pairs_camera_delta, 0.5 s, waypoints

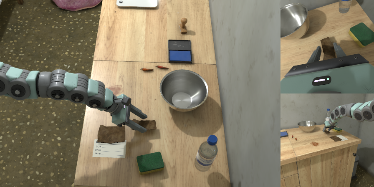R 11 118 1305, 67 46 58, -7 82 -57, 51. Base. Camera 1187, 1 -57 -82

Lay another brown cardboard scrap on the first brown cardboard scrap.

position x=-8 y=-4 z=+0 rotation rx=+0.1 ry=+0.0 rz=+0.0 grip=-5 | base forward=+0 left=+0 turn_left=+0.0
